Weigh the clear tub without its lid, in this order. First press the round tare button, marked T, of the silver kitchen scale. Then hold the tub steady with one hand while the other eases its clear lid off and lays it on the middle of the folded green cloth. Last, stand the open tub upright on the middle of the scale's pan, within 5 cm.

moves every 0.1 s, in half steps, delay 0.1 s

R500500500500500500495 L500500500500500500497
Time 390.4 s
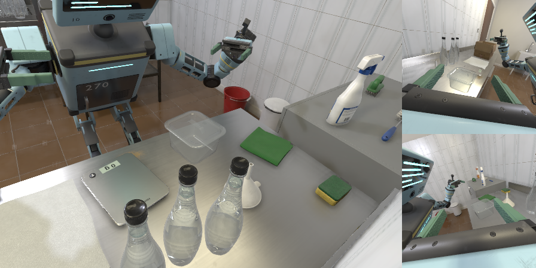C538 R418557382589506546546504411110e337619380 L531571470455507411411508546110e528630553

R503510497500504503500 L495504490502494501500
R507528495499510507491 L488510477506486502495
R510542495499516510500 L481516463509476502500
R511550493498518512493 L476522454512470502495
R512554492498520514500 L475524450513468503500
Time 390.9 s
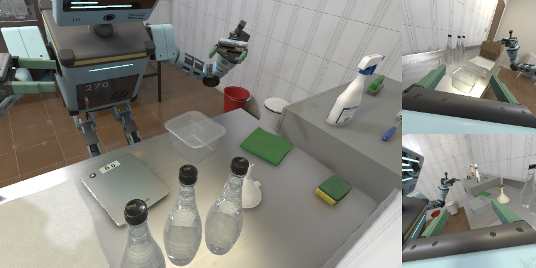C538 R420563381592511538537506407092e333620382 L528573464466511406406504534097e527630555

R513558490498522514493 L475524450513468506495
R513562490498522514500 L476524448512466505500
R512560489498522514493 L476522448512466505495
R511552491498520514500 L483516449510472503500
R509544492498516512500 L496510455509478502500e526430491
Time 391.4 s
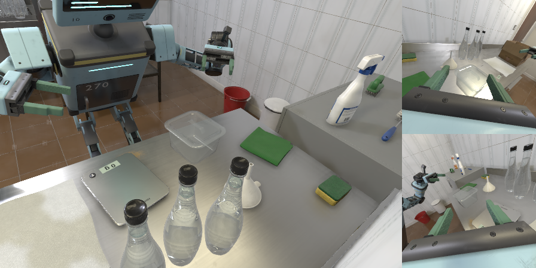C538 R423579378595524519517508402078e324623386 L522580449495522403400498505087e529619562

R508538494499514510500 L507508458509480502500e525464464
R506536492499514510493 L506506456507480504495e524504426
R509544492498516512500e488502508 L497508445510476503500e526528383
R511554491498520514493e488504508 L488512434512470502495
R509560489498522514500 L475516434513468503500
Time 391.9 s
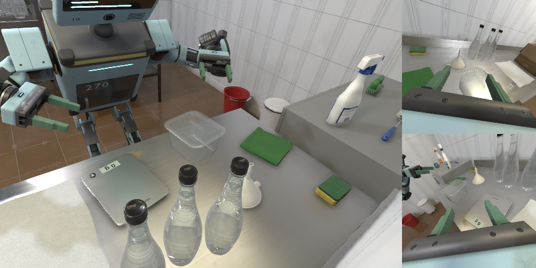C538 R426590376594534504501508400065e319622389 L522583436515531406402496483077e536612548

R508558491498522514493 L464518440512468505495
R509558492498522514500 L456524452513466503500
R511560491498522514493 L452532464513466503495
R509560489499522517500 L452536480513466503500e480474397
R508558491499522517494 L454538490512468505495e483456418
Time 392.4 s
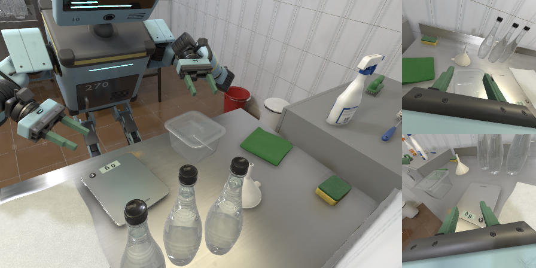C538 R429607373587547484479505402050e317623390 L512590423541543419412496453067e535614509

R509552492498522514500 L462534483512468505500e480446422
R508548494498520512496 L466530471513468503500e475442421
R506540492499516510500 L475522471513474503500e481434439
R504532495499512507500 L483516477509482502500e489432464
R501516498499506504500 L493508489504490501500e495454485
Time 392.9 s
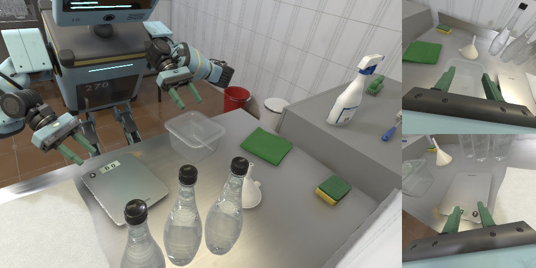C538 R431620371577556469462501408040e322627390 L503598417559552438428500431062e530599489

L498504496502498501497
hold
hold
hold
hold
R504516495500500500482
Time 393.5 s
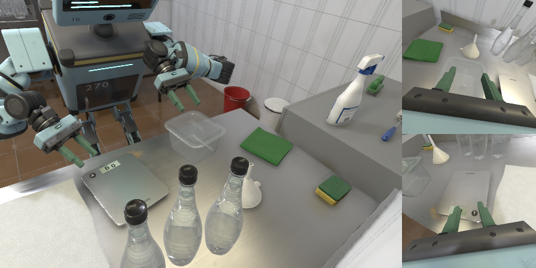C538 R431621371575557468460500408040e323628390 L502598416560553440430500429059e530594487

R506530490500500500467
R509536487
R508536488500500500483
R505532494
R501526496
